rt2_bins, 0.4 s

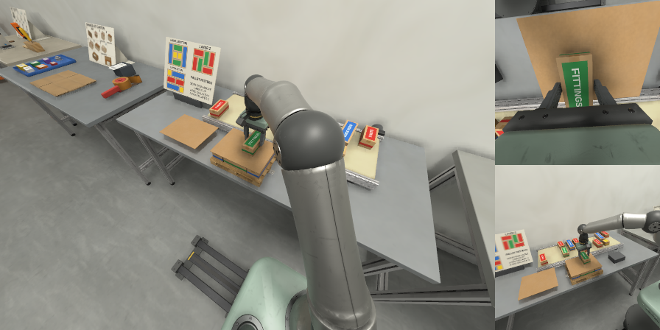R 470 430 70, 1 0 -100, 1 100 0, 62. Base. Camera -2 188 549, 55 32 -78, 50 -86 0

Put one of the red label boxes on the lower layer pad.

0 128 128 137 128 128 128 94 128 128 128
